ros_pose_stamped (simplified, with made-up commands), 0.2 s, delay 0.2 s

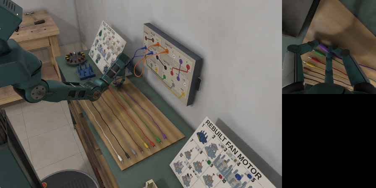R 566 269 876, 0 2 -100, 14 -99 -2, 20, tips 0 -41 152, 5 3 154, -7 4 154. Base. Camera 121 -834 1766, 38 67 -63, 88 -48 2
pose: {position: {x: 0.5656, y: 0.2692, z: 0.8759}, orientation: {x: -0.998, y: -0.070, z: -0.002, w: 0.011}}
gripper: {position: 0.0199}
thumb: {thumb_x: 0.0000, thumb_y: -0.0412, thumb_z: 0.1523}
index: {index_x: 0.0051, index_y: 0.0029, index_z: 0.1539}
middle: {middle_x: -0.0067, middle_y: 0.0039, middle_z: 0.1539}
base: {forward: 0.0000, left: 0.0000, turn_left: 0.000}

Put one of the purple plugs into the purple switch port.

pose: {position: {x: 0.5646, y: 0.2694, z: 0.8765}, orientation: {x: -0.994, y: -0.070, z: -0.003, w: 0.079}}
gripper: {position: 0.0046}
index: {index_x: -0.0002, index_y: -0.0002, index_z: 0.1518}
middle: {middle_x: -0.0041, middle_y: 0.0026, middle_z: 0.1525}
base: {forward: 0.0002, left: 0.0000, turn_left: 0.000}
